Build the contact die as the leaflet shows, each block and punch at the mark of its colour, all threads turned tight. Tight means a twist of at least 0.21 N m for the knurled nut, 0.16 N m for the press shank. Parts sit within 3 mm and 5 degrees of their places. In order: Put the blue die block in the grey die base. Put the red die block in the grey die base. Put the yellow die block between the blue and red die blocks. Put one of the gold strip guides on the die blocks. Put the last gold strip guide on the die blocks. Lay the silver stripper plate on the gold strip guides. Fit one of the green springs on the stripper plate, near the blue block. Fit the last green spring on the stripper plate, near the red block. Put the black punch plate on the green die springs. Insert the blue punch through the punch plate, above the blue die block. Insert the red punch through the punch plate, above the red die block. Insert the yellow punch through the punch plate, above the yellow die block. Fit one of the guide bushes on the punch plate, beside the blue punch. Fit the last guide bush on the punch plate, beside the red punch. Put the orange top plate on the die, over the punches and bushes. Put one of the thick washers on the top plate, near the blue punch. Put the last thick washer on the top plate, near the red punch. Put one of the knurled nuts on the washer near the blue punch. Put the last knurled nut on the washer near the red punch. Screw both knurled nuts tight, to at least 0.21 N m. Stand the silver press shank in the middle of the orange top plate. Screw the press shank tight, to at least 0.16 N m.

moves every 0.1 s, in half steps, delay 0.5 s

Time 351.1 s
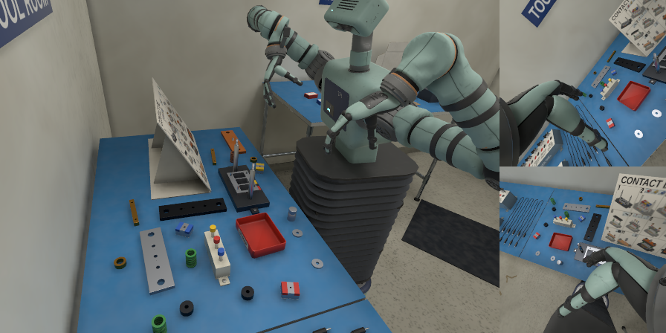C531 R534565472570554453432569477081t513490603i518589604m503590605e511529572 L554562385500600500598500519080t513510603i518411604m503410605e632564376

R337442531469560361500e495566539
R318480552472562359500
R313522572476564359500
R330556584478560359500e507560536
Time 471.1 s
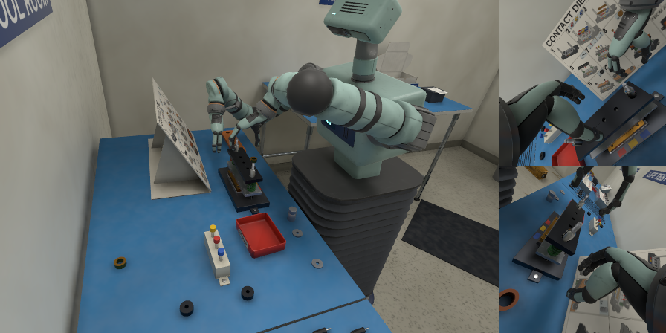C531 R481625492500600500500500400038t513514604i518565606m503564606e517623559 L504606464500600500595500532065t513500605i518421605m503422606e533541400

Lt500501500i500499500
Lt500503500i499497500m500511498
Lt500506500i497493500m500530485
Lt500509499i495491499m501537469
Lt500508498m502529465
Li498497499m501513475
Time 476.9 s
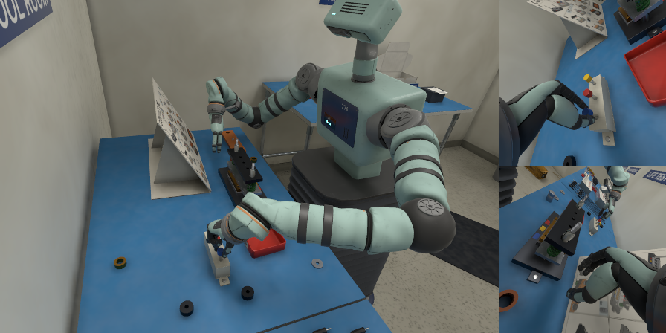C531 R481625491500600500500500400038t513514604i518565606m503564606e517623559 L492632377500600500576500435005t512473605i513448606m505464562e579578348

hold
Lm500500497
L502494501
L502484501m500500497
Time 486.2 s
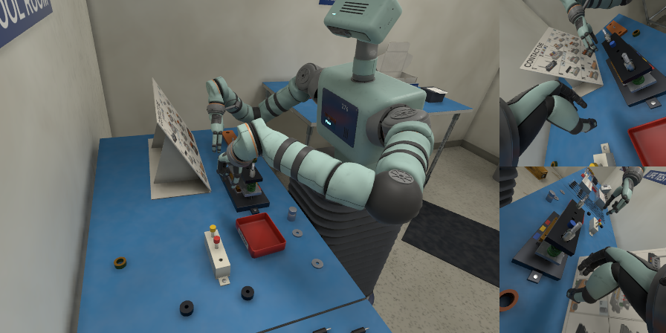C531 R481625491500600500500500400038t513514604i518565606m503564606e517623559 L493611415499600501565501424014t512480605i513442605m505463562e565568354

L498542481
L501522498
L503506504500500500500
hold
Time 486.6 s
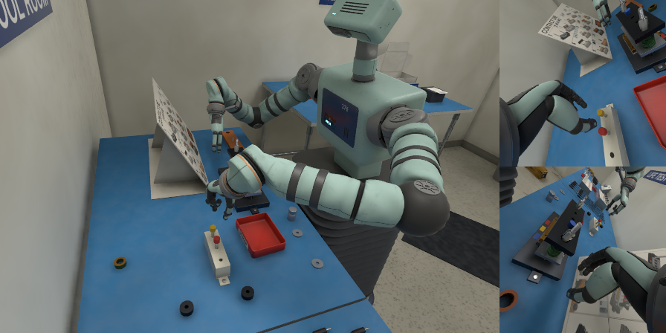C531 R481625491500600500500500400038t513514604i518565606m503564606e517623559 L489616390500600501574500433014t512480605i513442605m505463562e574570350

hold
hold
hold
hold
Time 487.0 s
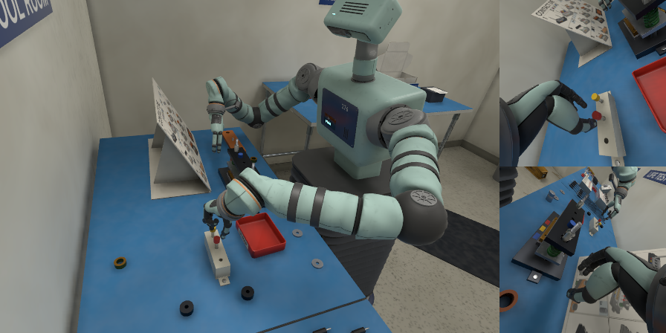C531 R481625491500600500500500400038t513514604i518565606m503564606e517623559 L489625386500600500576500435014t512480605i513442605m505463562e575575349

L501496503
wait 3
L502506501
L501516503
L501526503e494510504
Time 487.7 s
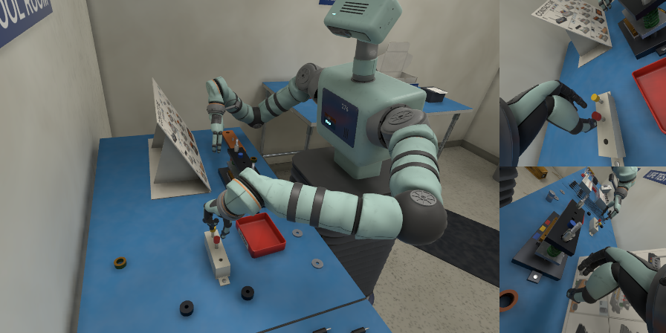C531 R481625491500600500500500400038t513514604i518565606m503564606e517623559 L489625387500600500576500435014t512480605i513442605m505463562e575575349

L501530503
L501522503
L502508501
L503500499
hold
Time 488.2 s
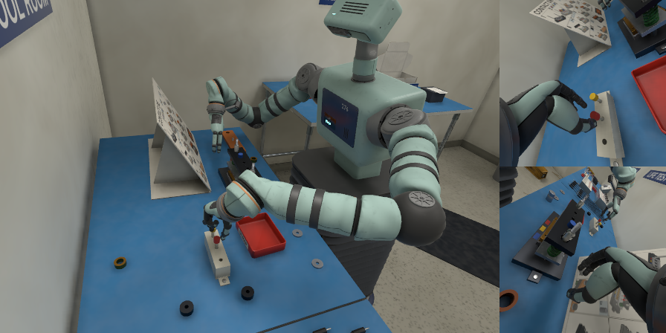C531 R481625491500600500500500400038t513514604i518565606m503564606e517623559 L489627387500600500576500435014t512480605i513442605m505463562e575576350

hold
Lt501494500i500504500
hold
Lt500494500i500505500
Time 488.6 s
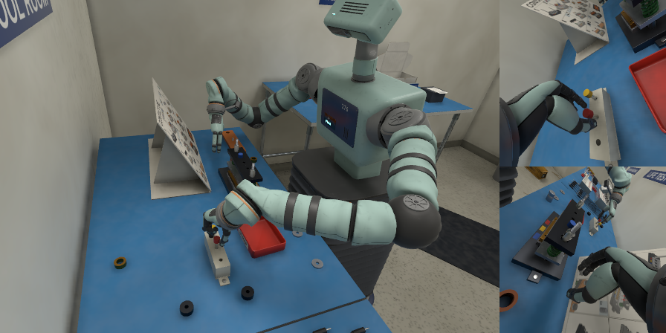C531 R481625491500600500500500400038t513514604i518565606m503564606e517623559 L488632387500600500576500435014t512480605i513442605m505463562e574578350

Lt500495500i500505500
Lt500496500i500505500
Li500503500
Lt500496499i500504499
Lt500492497i501508497m500500498
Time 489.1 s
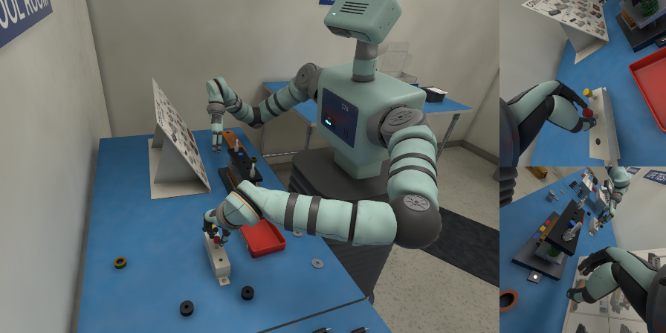C531 R481625491500600500500500400038t513514604i518565606m503564606e517623559 L488632387500600500576500435009t513476605i513444605m505463562e574578350

Lt501489496i502511496m500500497
hold
Lt501489497m500500497
hold
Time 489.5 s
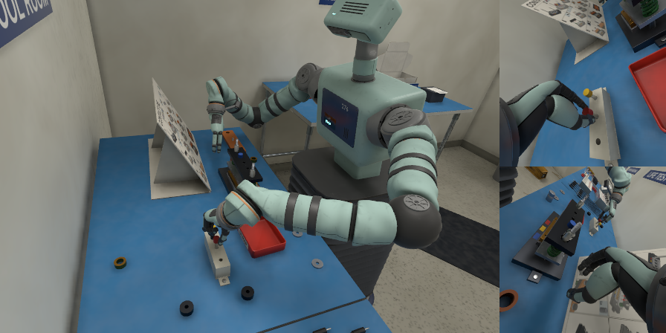C531 R481625491500600500500500400038t513514604i518565606m503564606e517623559 L488632387500600500576500435005t513473605i513447606m505463562e574578350

Lm500500497
hold
hold
L503484504m500500498
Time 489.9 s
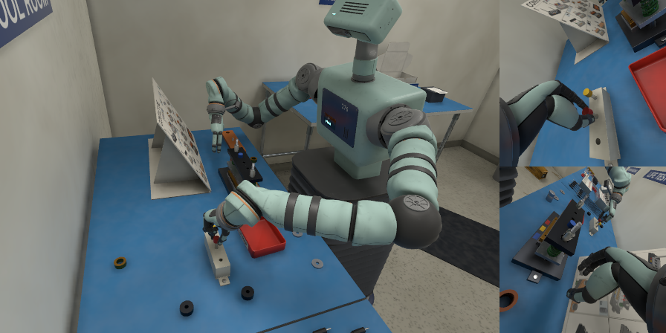C531 R481625491500600500500500400038t513514604i518565606m503564606e517623559 L488632387500600500576500435003t513472604i513449605m506463560e574578350

L503466504
L503440504
L504414513500502500500m500500498
L512398538500504500500
L520392566500508500500
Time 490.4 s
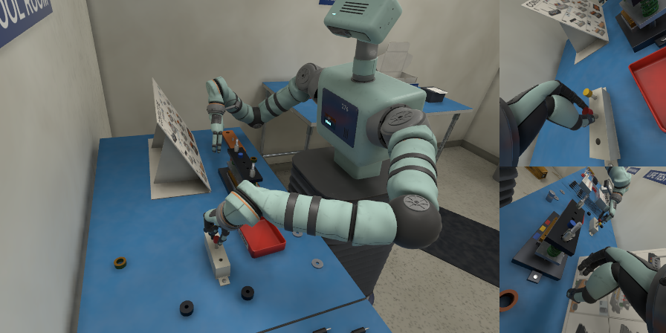C531 R481625491500600500500500400038t513514604i518565606m503564606e517623559 L488632387500600500576500435003t513472604i513448605m506463556e574578350

L528396595500510500500
L532408617500512500500
L534434627501514498500
L536458628503516499500e449472530
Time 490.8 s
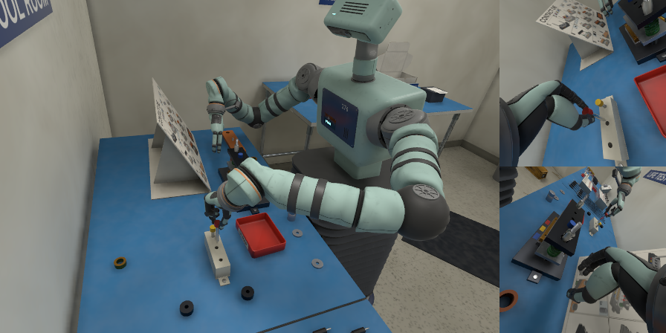C531 R481625491500600500500500400038t513514604i518565606m503564606e517623559 L489617389500600500575500434003t513472604i513448605m506463554e575572349

L537480629502516501500
L537492629502514501500
L536498622501512498500
L533498611501512498500
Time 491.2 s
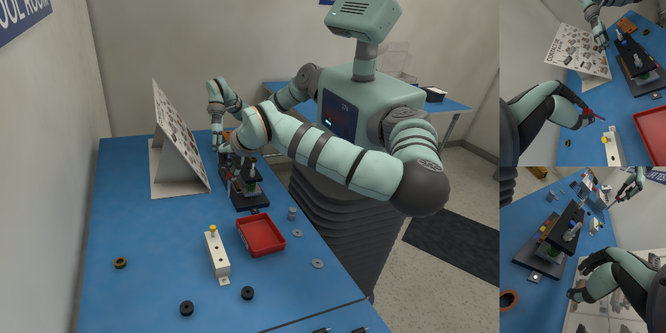C531 R481625491500600500500500400038t513514604i518565606m503564606e517623559 L495597411500600499570500428003t513472604i513448605m506463553e571561351

L526500585502510501500
L518500557502508501500
L510506525
L504512506
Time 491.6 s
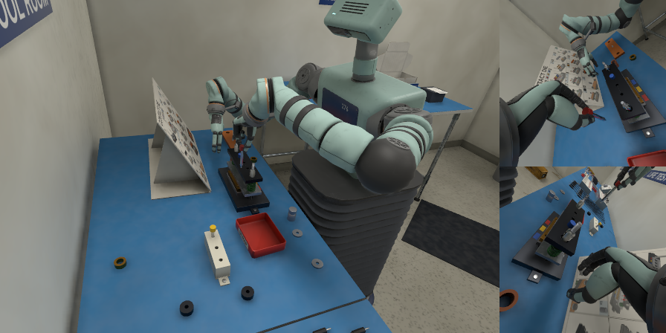C531 R481625491500600500500500400038t513514604i518565606m503564606e517623559 L502593438500600499562500421003t513472604i513448605m506463553e559556358

L503510499
hold
hold
hold
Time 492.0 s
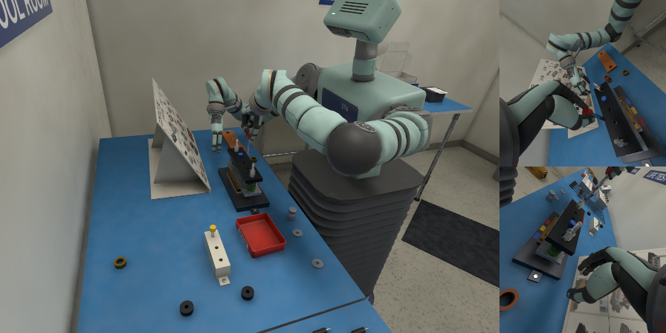C531 R481625492500600500500500400038t513514604i518565606m503564606e517623559 L507594455500600499556500417003t513472604i513448605m506463553e549554367

L503498499502500501500
L503500499
L504508497
L505518498
L503528499
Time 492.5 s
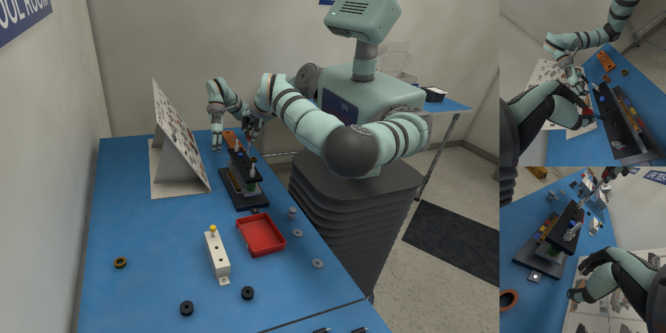C531 R481625492500600500500500400038t513514604i518565606m503564606e517623559 L507596455500600500556500417003t513472604i513448605m506463553e548556368

L503534499501500503500
L503534499
L503528499
L503516499
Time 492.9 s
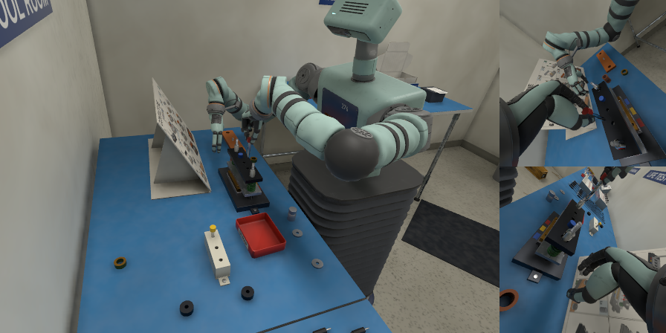C531 R481625492500600500500500400038t513514604i518565606m503564606e517623559 L507598455500600501556501417003t513472604i513448605m506463553e548557367

L502506501
L504502502
hold
hold
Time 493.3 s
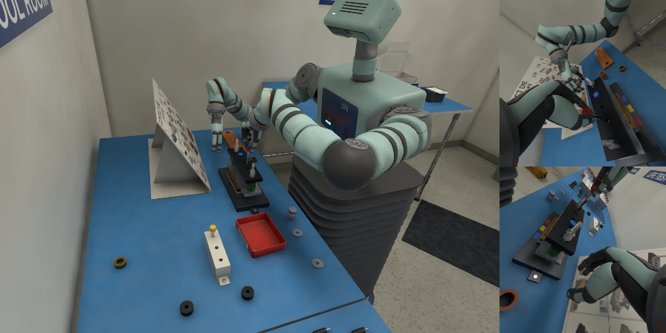C531 R481625491500600500500500400038t513514604i518565606m503564606e517623559 L507605455499600501556502417003t513472604i513448605m506463553e548562367

hold
hold
hold
hold
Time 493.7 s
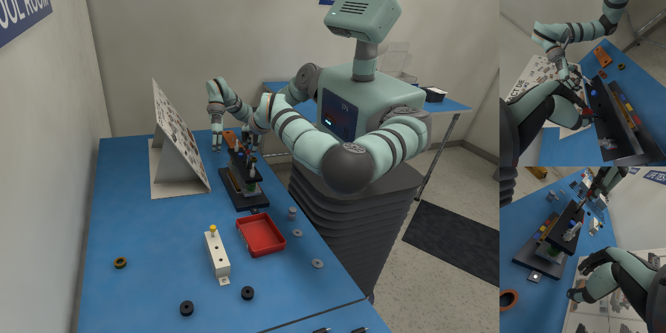C531 R481625492500600500500500400038t513514604i518565606m503564606e517623559 L507607455499600501556502417003t513472604i513448605m506463553e548564367

L503498499
hold
L503496499
L503496499
hold
L503502499
L503508499
L502518501
L502528501
L503534499
L503536499
L503530499
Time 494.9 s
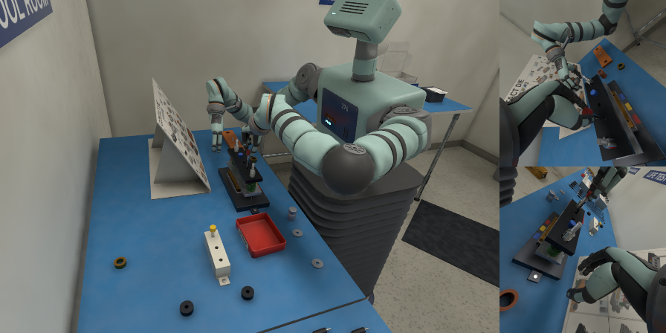C531 R481625492500600500500500400038t513514604i518565606m503564606e517623559 L507608455499600501556502417003t513472604i513448605m506463553e548564366

L503524499
L503516499
L502506501
hold
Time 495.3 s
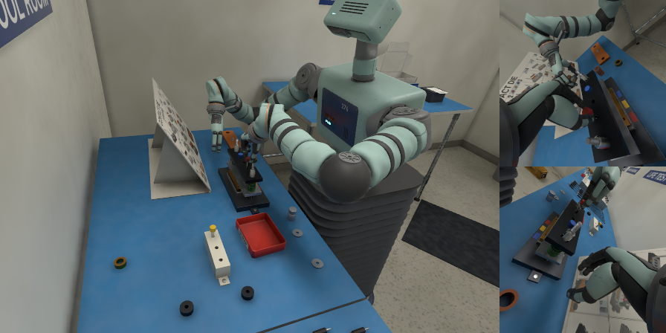C531 R481625492500600500500500400038t513514604i518565606m503564606e517623559 L507615455499600501556502417003t513472604i513448605m506463553e548568367

hold
Lt501492498i501508498m500499499
Lt500497499i500503499m500499500
Lt500501500i500499500m500501500
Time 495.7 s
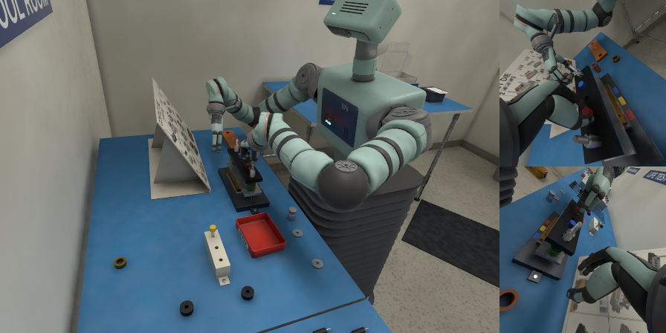C531 R481625492500600500500500400038t513514604i518565606m503564606e517623559 L507620455499600501556502417003t513472604i513448605m506463553e548573367

Li500499500m500501501
Lt500502500i500499500
Lt500503500i500498500
Lt500505500i500496500
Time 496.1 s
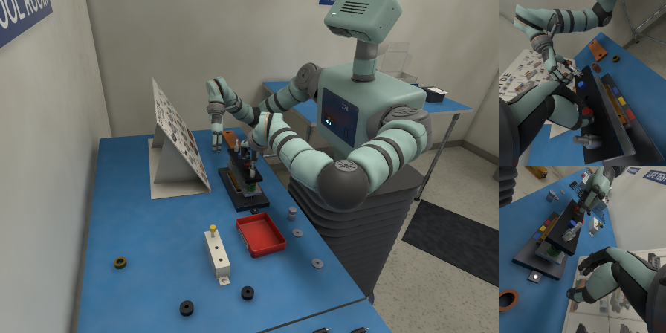C531 R481625491500600500500500400038t513514604i518565606m503564606e517623559 L507620455499600501556501417004t513472605i513448605m506463553e548573367

Lt500506500
Lt500506501i500496500
Lt500505501
Lt500505501
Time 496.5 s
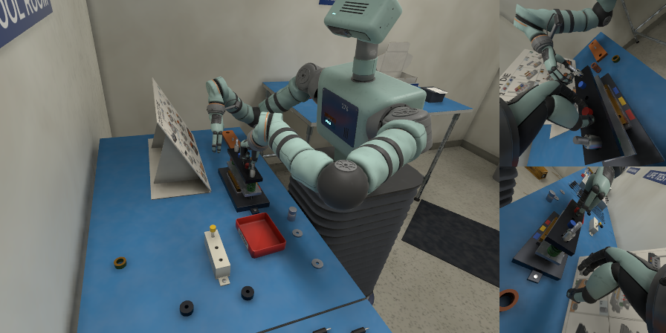C531 R481625492500600500500500400038t513514604i518565606m503564606e517623559 L507620455499600501556502417005t513473604i513446605m506463554e548573367

Li500501500
Li500502500
hold
hold
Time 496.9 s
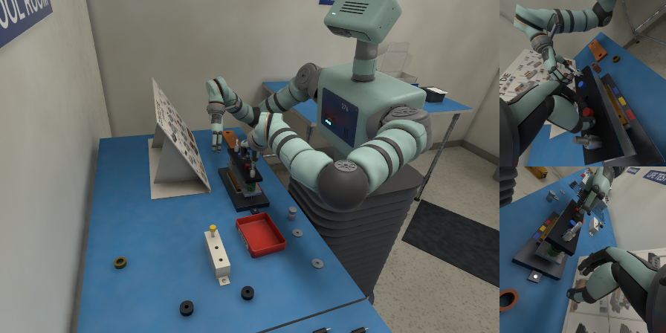C531 R481625492500600500500500400038t513514604i518565606m503564606e517623559 L507620455499600501556502417011t513476604i513442605m506463554e548573367

L503486499i500501500
L502470496t500506500i500499500m500500502
L497444483t500502500m500500505
L490426466t500499500i500498500m500500505
L478430437m500500505
L469446408498500499500m499500504
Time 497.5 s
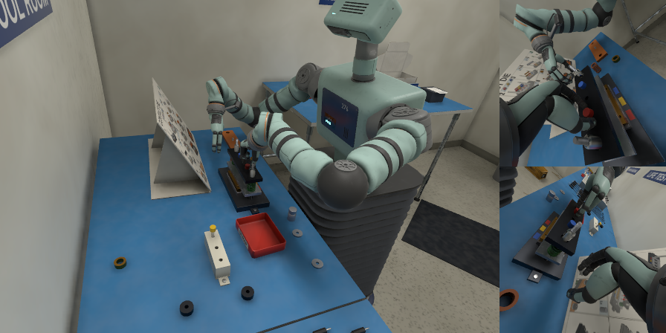C531 R481625492500600500500500400038t513514604i518565606m503564606e517623559 L507620455499600501556501417013t513479605i513443605m506463554e548573367

L461470388
L456490379
L456504376m500500501
L456518379498500499500
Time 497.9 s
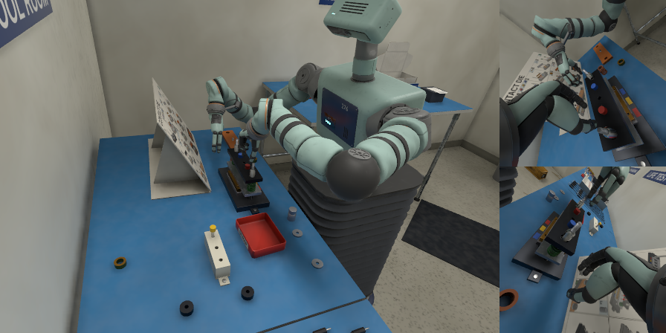C531 R481625492500600500500500400038t513514604i518565606m503564606e517623559 L505608449498600501556502417016t513481605i513442605m506464558e550565364

L459544387
L462566398
L472578423
L484578452
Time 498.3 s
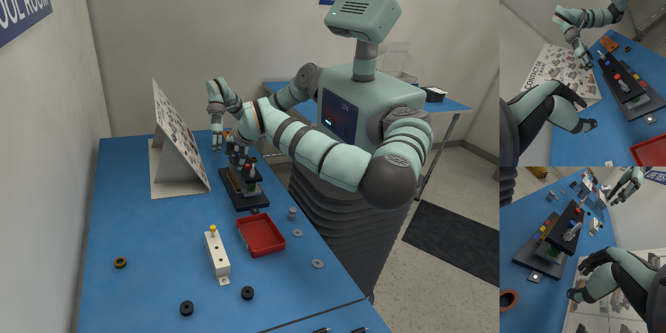C531 R481625491500600500500500400038t513514604i518565606m503564606e517623559 L496603424499600501556501417015t513480605i513441605m505464561e561563356

L494556477
L500528496
L501510503
hold
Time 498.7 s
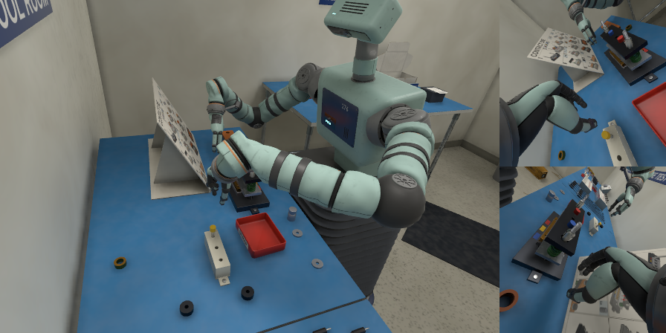C531 R481625491500600500500500400038t513514604i518565606m503564606e517623559 L487614400500600501556501417015t513480605i513441605m505464562e566570353

hold
hold
hold
hold
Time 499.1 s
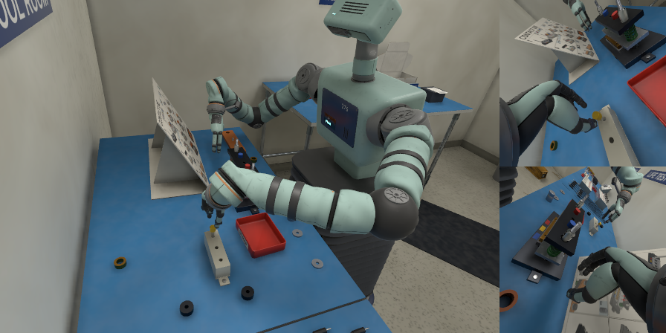C531 R481625491500600500500500400038t513514604i518565606m503564606e517623559 L485624396500600500556500417015t513480605i513441605m505464562e566577354

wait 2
L503504504
L503514504
L503526504
L504530502
L502520501
L502508501
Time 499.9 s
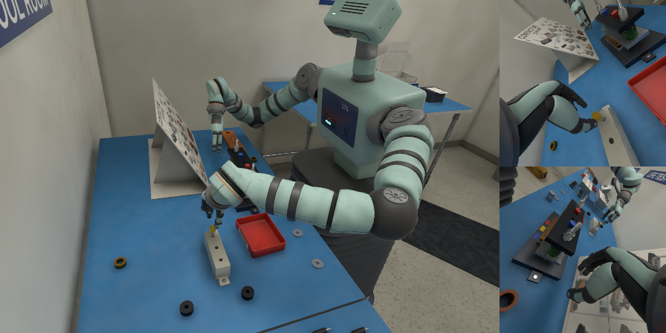C531 R481625491500600500500500400038t513514604i518565606m503564606e517623559 L485625396500600500556500417015t513480605i513441605m505464562e566577354

hold
L502498501
Lt500496500i500503500
Lt500494500i500505500
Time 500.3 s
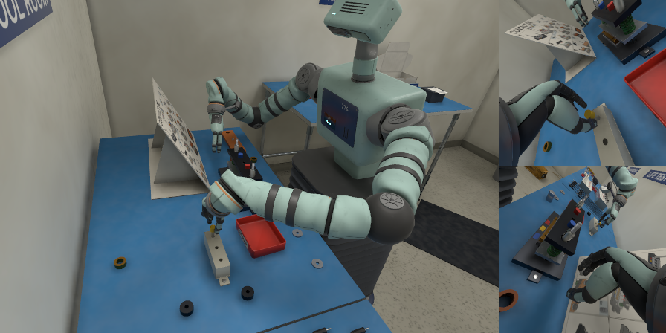C531 R481625491500600500500500400038t513514604i518565606m503564606e517623559 L485631396500600500556500417015t513480605i513441605m505464562e566580354

Lt500494500
Lt500494500i500505500
Lt500494500i500505500
Lt500494500i500505500
Lt500497499i500503499
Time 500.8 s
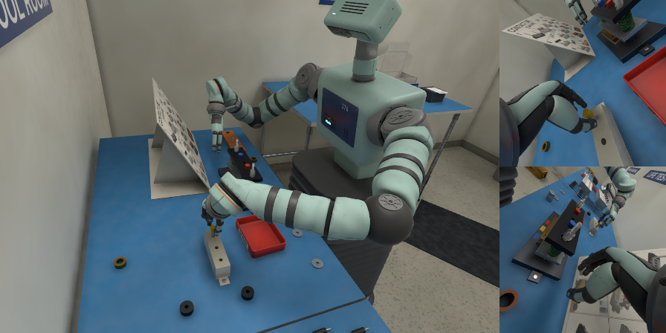C531 R481625491500600500500500400038t513514604i518565606m503564606e517623559 L485632396500600500556500417014t513479605i513442605m505464562e566581355

Lt501493498i501506498m500500499
Lt501489496i502510496m500500497
Lt501488496i502511496
Lt501487496i502512497m500500497
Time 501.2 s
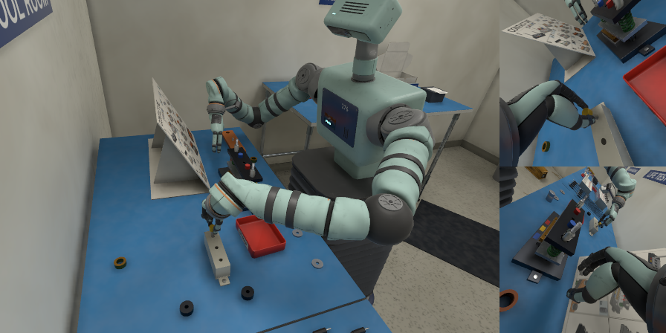C531 R481625491500600500500500400038t513514604i518565606m503564606e517623559 L485632396500600500556500417005t513473605i513447606m505464562e566581355

Lt501488496m500500497
Li501512496
Lm500500497
hold
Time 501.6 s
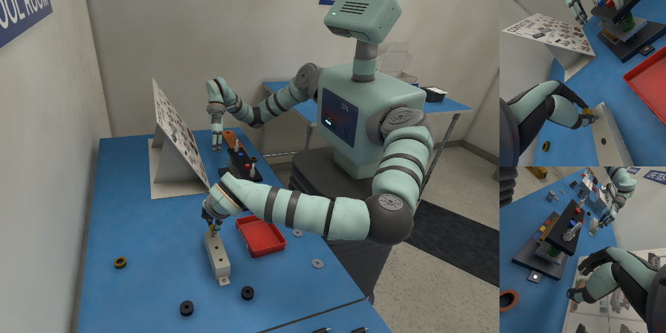C531 R481625491500600500500500400038t513514604i518565606m503564606e517623559 L485632396500600500556500417003t513472605i513448605m505464560e566581355

L502494501
L502484501m500500498
L504468502
L504440505
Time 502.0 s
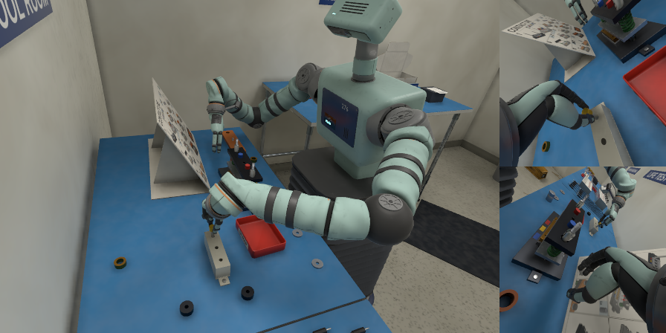C531 R481625491500600500500500400038t513514604i518565606m503564606e517623559 L485632396500600500556500417003t513472605i513449606m505464557e566581355

L505414512m500499499
L512398538
L520392566e487438504
L528396595
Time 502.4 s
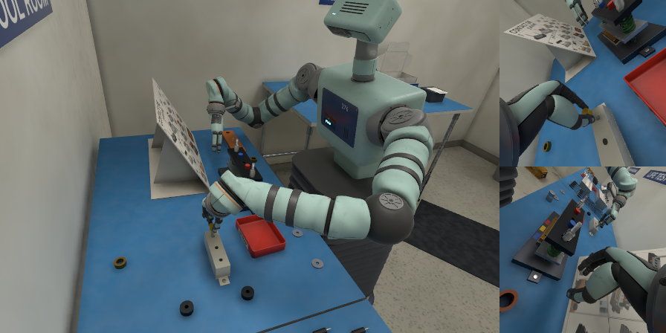C531 R481625491500600500500500400038t513514604i518565606m503564606e517623559 L485630396500600500556500417003t512472605i513449605m505463555e566580354

L533408616
L536434626
L538458627
L538480627
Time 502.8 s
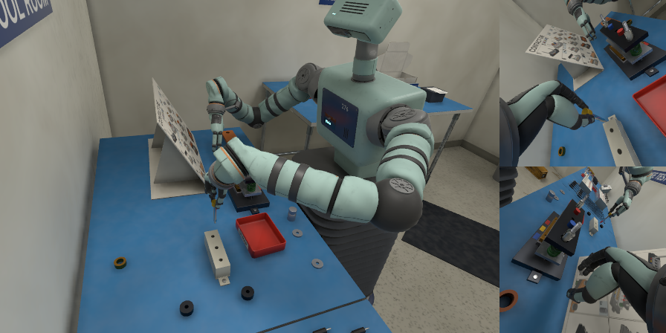C531 R481625491500600500500500400038t513514604i518565606m503564606e517623559 L487611402499600500556500417003t512472605i513449605m505463553e566572353

L536492626
L536496619
L533498607
L524500580
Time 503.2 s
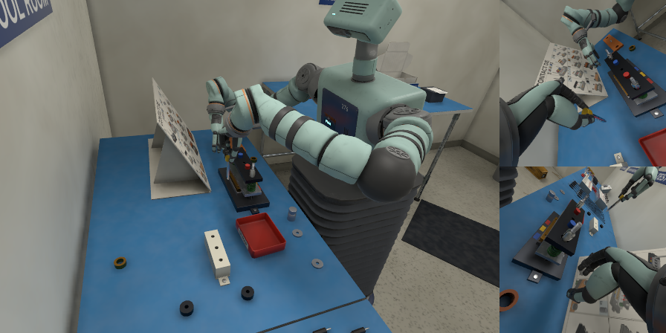C531 R481625491500600500500500400038t513514604i518565606m503564606e517623559 L494594427499600499556500417003t512472605i513449605m505463553e560559357

L517502551
L511506523
L504512505
hold
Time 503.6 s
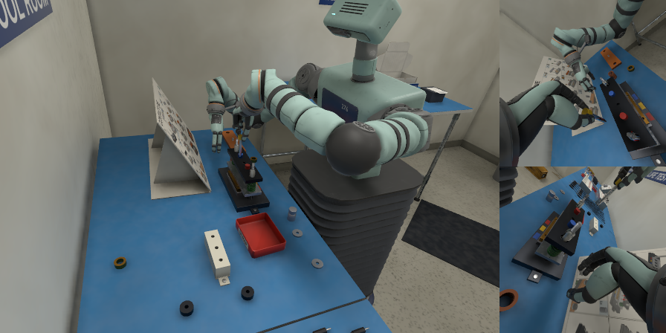C531 R481625491500600500500500400038t513514604i518565606m503564606e517623559 L501593454500600499556500417003t512472605i513449605m505463553e548554368

hold
hold
hold
L503498499
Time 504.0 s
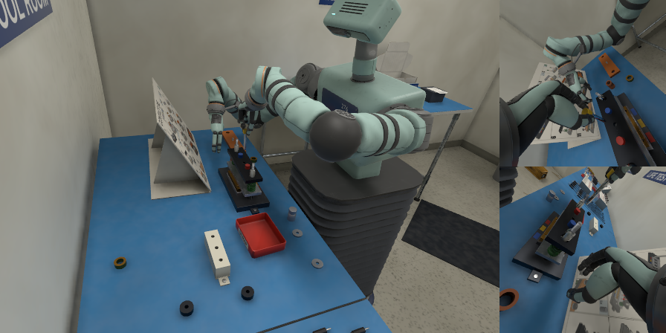C531 R481625492500600500500500400038t513514604i518565606m503564606e517623559 L504595464500600500556500417003t512472605i513449605m505463553e542552375

hold
L504498497
L505500498502500501500
L505506498
L505514498502500501500
L505526498
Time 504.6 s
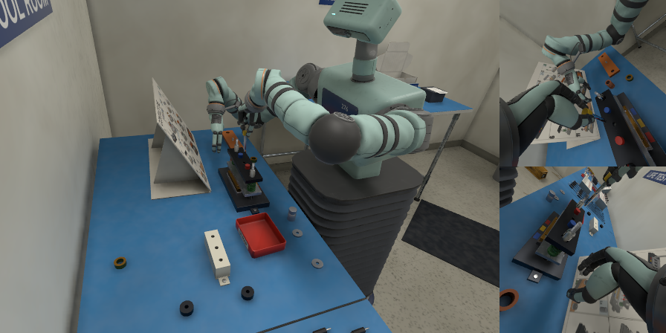C531 R481625492500600500500500400038t513514604i518565606m503564606e517623559 L504596464500600500556500417003t512472605i513449605m505463553e542553375

L503534499
L503534499
L503530499
L503520499
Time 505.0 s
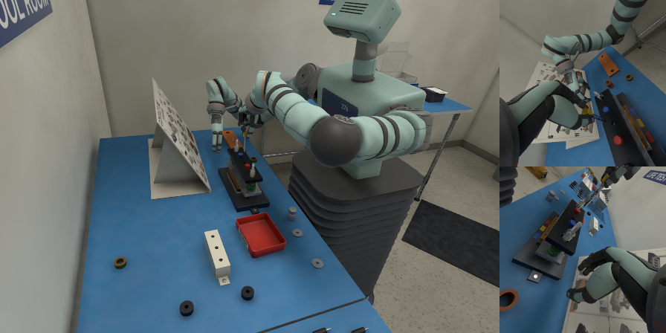C531 R481625492500600500500500400038t513514604i518565606m503564606e517623559 L504597463499600501556501417003t512472605i513449605m505463553e542554374

L503512499
L503504499
hold
hold
